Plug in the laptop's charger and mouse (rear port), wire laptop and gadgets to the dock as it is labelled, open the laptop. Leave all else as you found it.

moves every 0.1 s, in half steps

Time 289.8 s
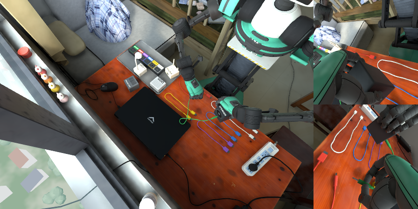C566 R545698350495599490566496425000t518537606i519554608m507546561r490544555l478542550e530670450 L579680321500600501515501401058t527488624i520414625m503417626r486421622l472421609e661634305

R478466529473490525500 L458478529499486502500
R478466531474490523500 L453476531497484501500
R478466531474490523500 L448474534497484501500
R478466529474492523500 L444474537499482502500e466484508
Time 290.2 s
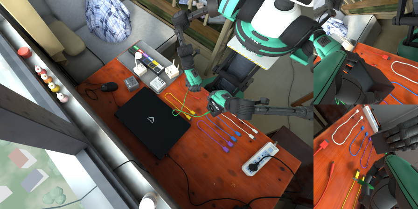C566 R540690355480593470572493431000t518537606i519554608m507545562r490544555l478542550e529668463 L568676328500600500526500404058t527488624i520414625m503417626r486421622l472421609e654633306

R478466529474492523500 L442474538499482504500e464482510
R478468529474490523500 L444474537499482504500e461484511
R478468529474490523500 L444472537499480504500t497444477m501517496r501508499e465486512
R478468529473490525500 L444472539499480504500e462484513
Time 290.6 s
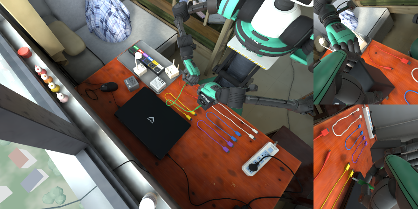C566 R535683360467581451578493437000t518537606i519554608m507545562r490544555l478542550e529663477 L556671335498600499540500408058t527488624i520414625m503417626r486421622l472421609e646629308

R478468529473490525500 L442472538499482504500e459482517
R478470529474490523500t502515491i504484490m500500501 L443474537499482502500e461482519
R477468528472490523500t502514492i503486491 L443472537499482502500
R477470528471490525500 L444474537499482504500
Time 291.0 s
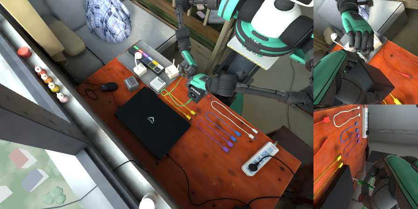C566 R530677365460565435582494444000t518537606i519554608m507545562r490544555l478542550e532655491 L545667342498600499550500413058t527488624i520414625m503417626r486421622l472421609e637626312

R478470529473490525500 L444474539499482504500
R480472525476492522500 L444472537497480503500
R483476520480494517500t502516490i504485489e509436532 L444472537497480503500e459474531
R488484511488496513500i504484489e505452516 L443474537499482504500t496444476e463474532
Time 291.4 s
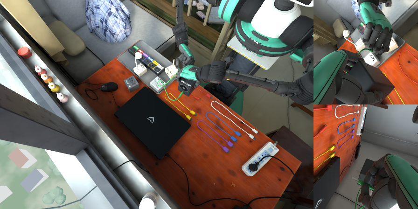C566 R525670370455545422586498449000t518537606i519554608m507545563r490544555l478542550e534641500 L531661350496600496563500422058t527488624i520414625m503417626r486421622l472421609e628622318

R494494505494498506500t501514492i503486491 L443474537499482504500
L447472536499482502500
Ri503486490 L452476533499484502500
R502498501 L459480529499486504500t497440472i500543489m501524494r502509498l500505500
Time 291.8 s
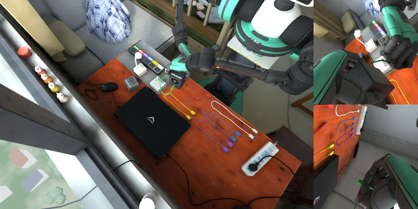C566 R524670370455543421586498450000t518537606i519554608m507545563r490544555l478542550e535638501 L520656357496600496572500431058t527488624i520414625m503417626r486421622l472421609e619618326

L468482523499488504500
L477486514499492502500
L489492507l500505500
hold
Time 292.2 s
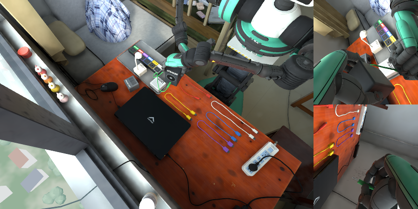C566 R524669370455543421586498450000t518537606i519554608m507545563r490544555l478542550e535638501 L515655360495600495575500434057t527489624i521414625m503418626r487421622l472425609e615617331

hold
hold
hold
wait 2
B502494497
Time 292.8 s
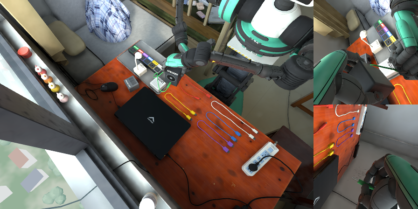C566 R524669370455543421586498450000t518537606i519554608m507545563r490544555l478542550e535638501 L515655360495600495575501434057t527489624i521415625m503418626r487422621l472425609e616617331

B505485492
B508473487
B511462482
B514452477
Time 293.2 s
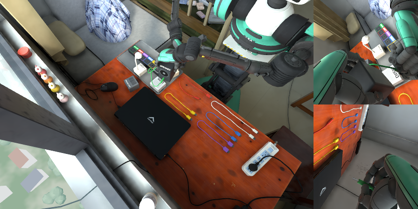C566 R514669378452543423585499447000t518537606i519554608m507545563r490544555l478542550e528638510 L505655369494600496573501431057t527489624i521415625m503419626r487422621l472425609e603617336

B516445472
B518440470
B519437469
B519435468
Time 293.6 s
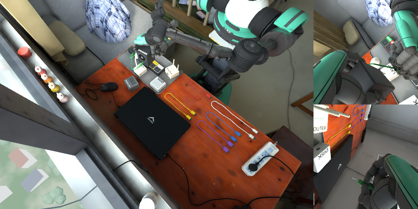C566 R491669399447543427580499441000t518537606i519554608m507545563r490544555l478542550e513638532 L481655390494600496567501426057t527489624i521415625m503419626r487422621l472425609e573617353

B518435467
B518438469
B517443472
B515450475
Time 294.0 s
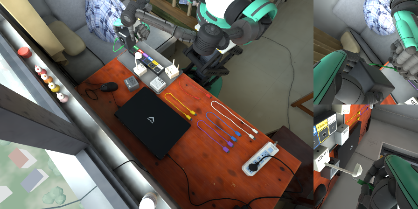C566 R461670431440543433574498433000t518537606i519554608m507545563r490544555l478542550e499638556 L450655423494600496560500420057t527489624i521415625m503419626r487422621l472425609e543617373

B512458479
B509468484
Lm502522494l501504500 B506479489
B503490494
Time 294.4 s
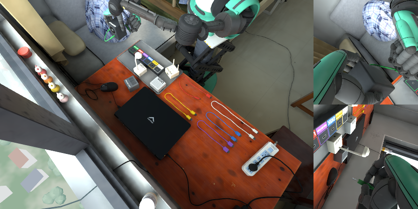C566 R448670447437543436571498429000t518537606i519554608m507545563r490544555l478542550e493638570 L437655440494600496555500417057t527489624i521415625m503418626r487422621l472425609e527617385

hold
hold
hold
hold
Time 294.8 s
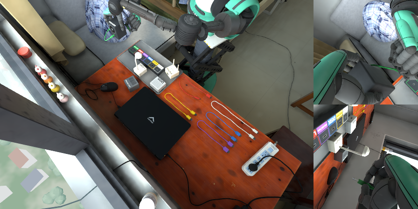C566 R449669447436543436570499429000t518537606i519554608m507545563r490544555l478542550e493638571 L438655439494600497555501417058t527489624i522415625m504418626r487422621l473425609e526617385

hold
hold
R503514499 L501520498
R501530496 L499546496
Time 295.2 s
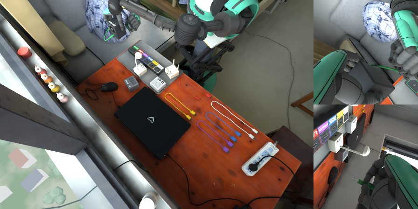C566 R449670447436543436570498429000t518537606i519554608m507545563r490544555l478542550e493639571 L437656440494600497555501417058t527489624i522415625m504418626r487422621l473425609e526617385

R499544496 L497574495
R499550496 L495586496499498502500
R501552498 L495594496e498540493
R501550498 L495590496e498538499
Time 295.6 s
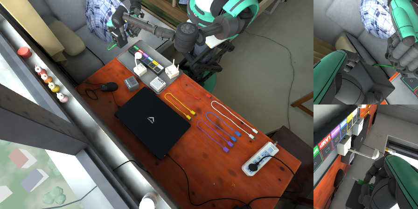C566 R448681446436542436570498429000t518537606i519554608m507545563r490544555l478542550e494648570 L436674439494600496556501417058t527489624i522415625m504418626r487422621l473425609e526626383

R501542498 L497572497e497532503
R501532498 L498552499499500502500
R503518499500498500500 L500526500
hold
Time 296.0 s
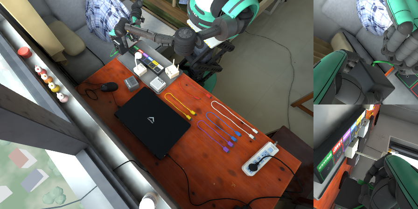C566 R448688446436542435571498429000t518537606i519554608m507545563r490544555l478542550e495654568 L435687438493600496556501417058t527489624i522415625m504418626r487422621l473425609e525632384

hold
L502496501
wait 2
L503498499
hold
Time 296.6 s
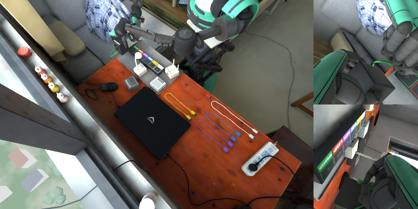C566 R448688446437542435571498429000t518537606i519554608m507545563r490544555l478542550e495654568 L436687438493600496556501417058t527489624i522415625m504418626r487422621l473425609e526632384

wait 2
L500496500
hold
L502510501
L502528501
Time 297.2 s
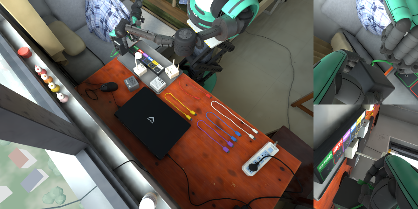C566 R448688446437542435571498429000t518537606i519554608m507545563r490544555l478542550e495654568 L436689438493600496556501417058t527489624i522415625m504418626r487422621l473425609e526632384

L501528498
L500512500
hold
hold
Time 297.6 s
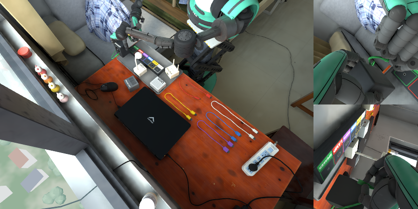C566 R448688446437542435571498429000t518537606i519554608m507545563r490544555l478542550e495654568 L436692438493600496556501417058t527489624i522415625m504418626r487422621l473425609e526635384

hold
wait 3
L504504495
L507514492497504501500
L509528492
